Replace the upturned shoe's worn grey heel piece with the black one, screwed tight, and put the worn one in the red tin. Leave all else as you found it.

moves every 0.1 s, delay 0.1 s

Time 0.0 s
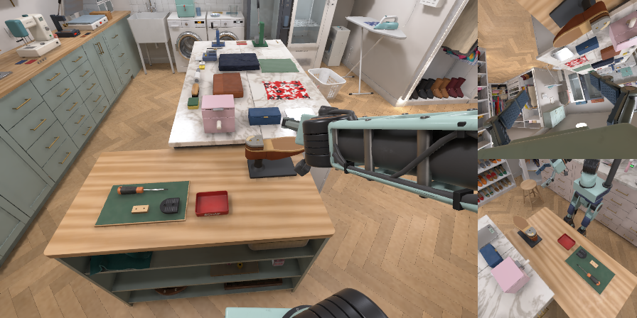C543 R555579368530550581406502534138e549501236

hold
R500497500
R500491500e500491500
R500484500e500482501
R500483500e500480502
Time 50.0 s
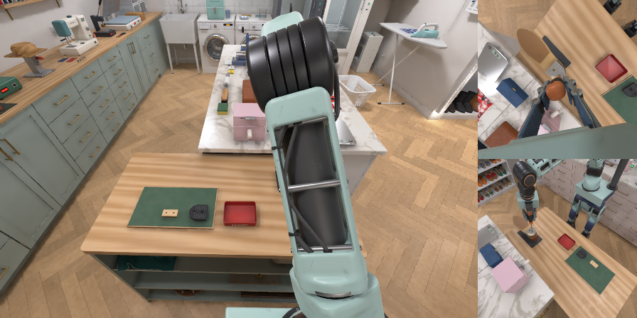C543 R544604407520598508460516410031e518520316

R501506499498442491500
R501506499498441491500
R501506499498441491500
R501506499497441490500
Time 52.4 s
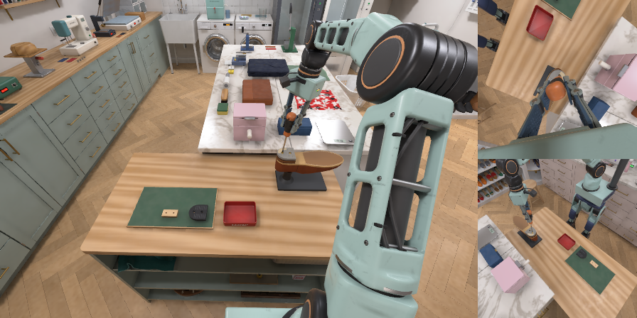C543 R545604408487599502432490573031e556523319

R500492501500501500500
R500491500501508501500
R501495499501519503500
R502500498501533506500
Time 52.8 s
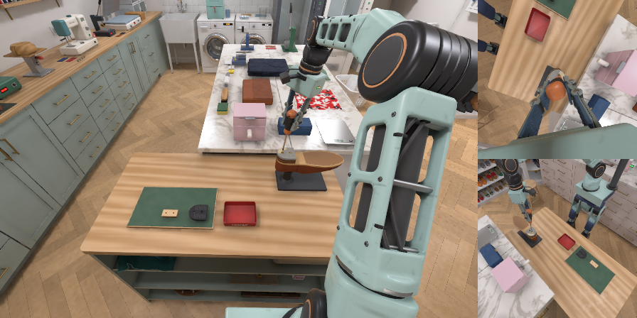C543 R545601407487599504439489578031e556522318

R502501497501545508500
R501500497501551508500
R500499497501553508500
R499500497501553509500
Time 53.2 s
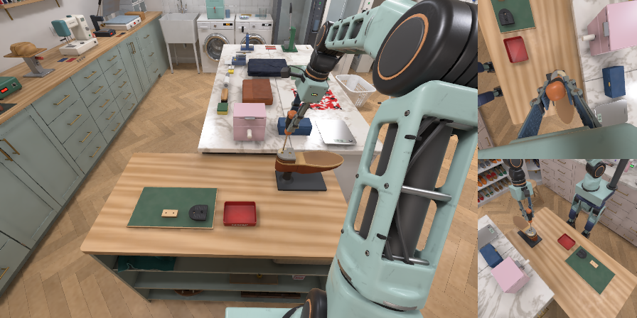C543 R546602406482597516504484599031e554516310

R499501497501555509500
R498500497501554509500
R497500498500554509500
R498500499500554509500
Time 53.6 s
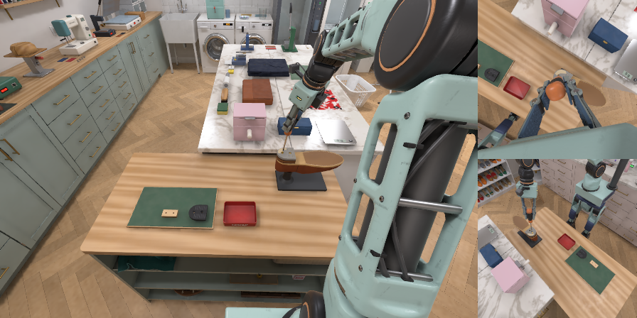C543 R545602405489594531577489563031e547509301

R498501499501552508500
R497500500501550508500
R497500500501549508500
R498500501501550508500
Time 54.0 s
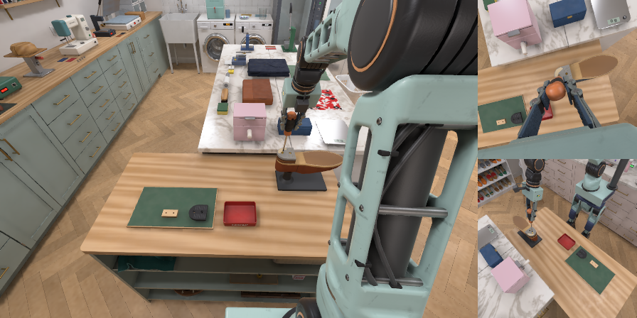C543 R544602405503594535600500491031e538506298

R498500501501551508500
R498500502501552508500
R498500503501554509500
R498501503501554509500
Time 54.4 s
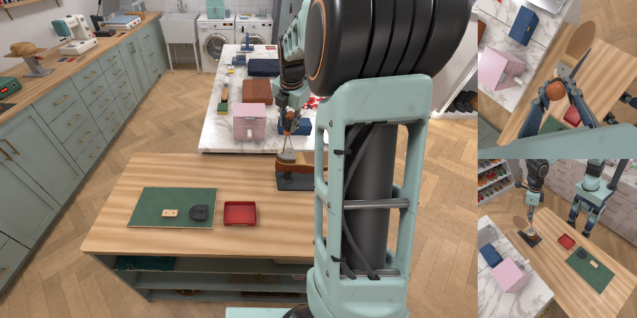C543 R544602406517595527564511424031e529509302

R499500503501554509500
R500500503502554508500
R501500502502554508500
R501500502501554509500
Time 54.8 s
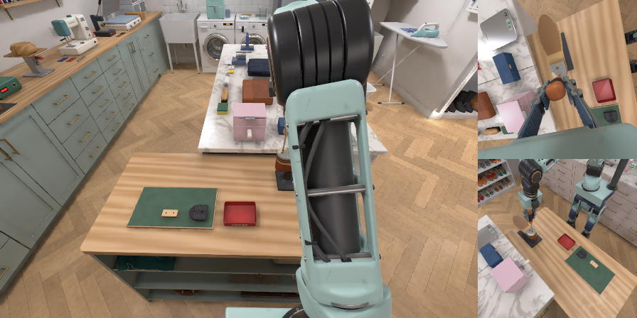C543 R543602407521597512485516402031e522516311

R502500503501551509500
R503501502501542507500
R502500501501529504500
R500499500501516502500
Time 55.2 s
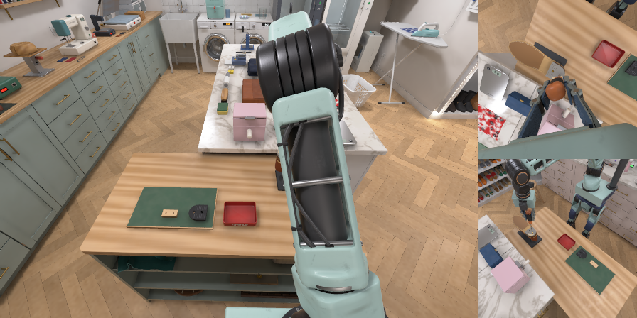C543 R544603408514599500425511435031e520524320

hold
hold
hold
R500505500
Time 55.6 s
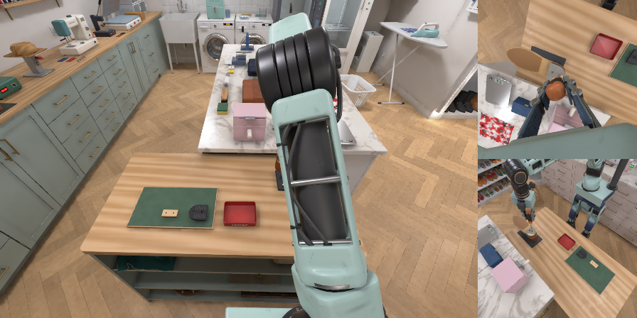C543 R544602408513599500419510442031e521525321

R500510500
R500508500
R500505500500498499500
R500505500499490498500
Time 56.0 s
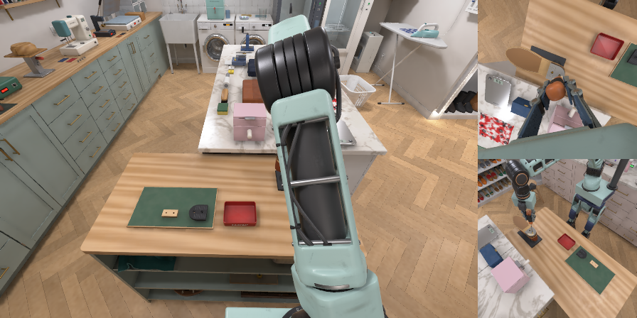C543 R544604408513599500419511442031e521525322

R500505500499479497500
R500505499499463494500
R499505499499450492500
R499506499498443490500
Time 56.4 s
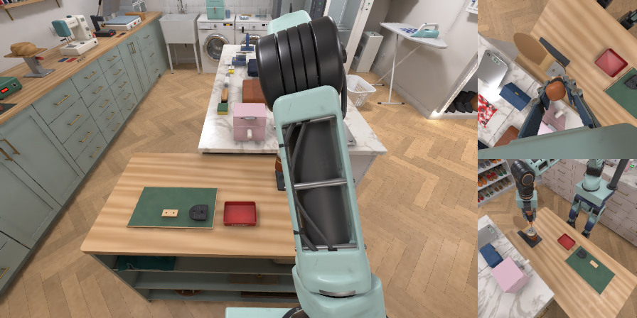C543 R544604407518598507450515415031e520521318

R500506499498441490500
R501506499498442491500
R502506499497441491500
R502506499497440490500
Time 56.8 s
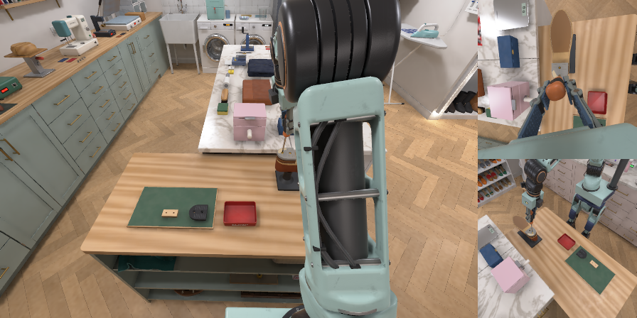C543 R543604407520595523535515408031e524513308

R502506499498441490500
R502506499498443490500
R502505500498445491500
R502505500497445490500
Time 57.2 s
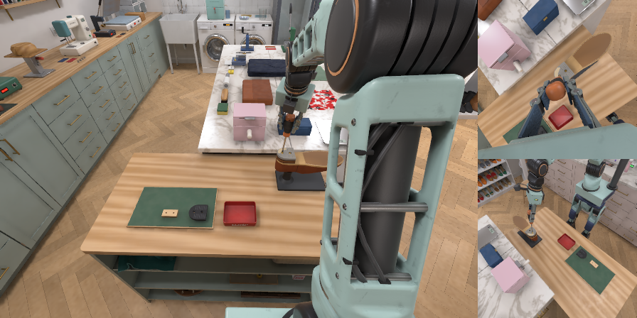C543 R544604406507594535595505468031e533507300

R502505501498446490500
R502505501498446490500
R502505501498443490500
R502504502498442490500
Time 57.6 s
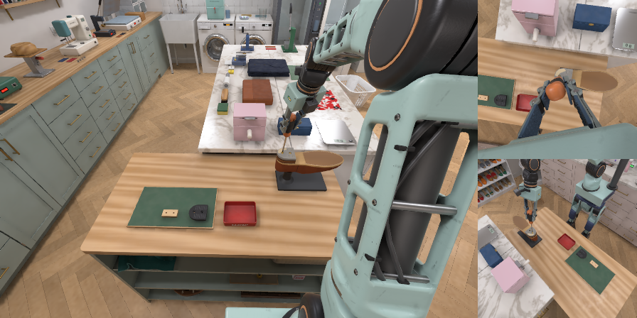C543 R545604406492594532588492547031e544508300

R502504502499440490500
R501504502499442490500
R501504503499441490500
R501504503499441490500
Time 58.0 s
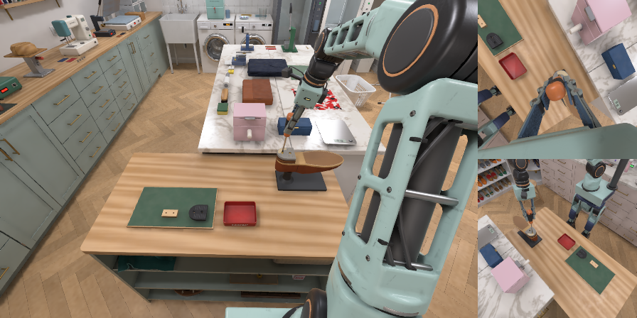C543 R545604406482597518518485597031e553513307

R500504503499443491500
R500504503500449492500
R500504502500461495500
R500504501500478497500
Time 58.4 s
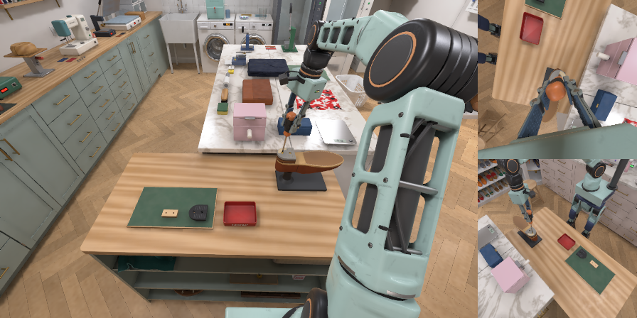C543 R545603407486599504442489581031e557522317

hold
R500505501500498500500
hold
hold
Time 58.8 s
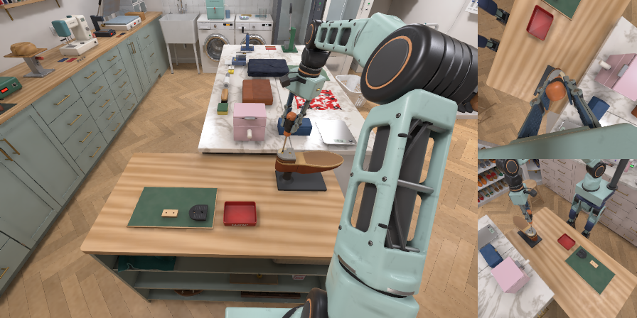C543 R545603408488599502432490573031e557523319

R500497501
R500492501500501500500
R500491500500508501500
R500496498501518503500
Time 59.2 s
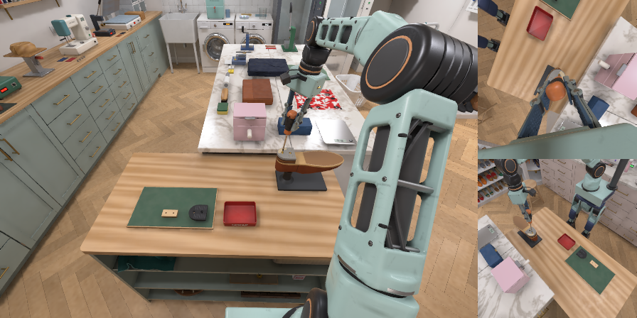C543 R546601407487599502434490574031e557523318

R501500498501533505500
R501500498501546508500
R501500497501552509500
R501500497501554508500
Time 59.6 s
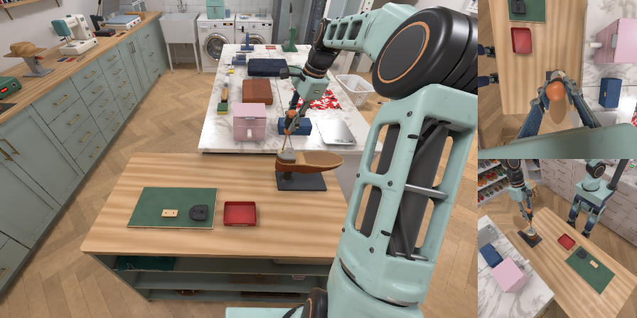C543 R546601407482598512484485598031e557518313

R499500497501554508500
R499500497501553508500
R499500497501553509500
R498500498501554509500
